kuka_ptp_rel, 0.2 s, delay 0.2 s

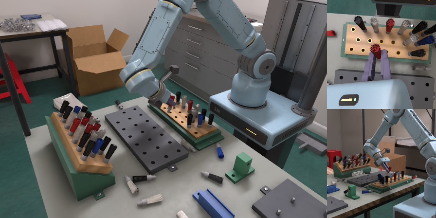R joints 15 43 17 102 -44 101 -38, 445 -37 886, -71 -6 -70, -23 96 15, 13. Torso joints 466. Base. Camera 879 525 1307, -49 -69 -53, -83 56 3

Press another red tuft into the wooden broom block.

PTP_REL {A1 -1.71, A2 2.44, A3 -1.23, A4 -0.46, A5 -1.02, A6 7.14, A7 0.49}
GRIP(0.1)
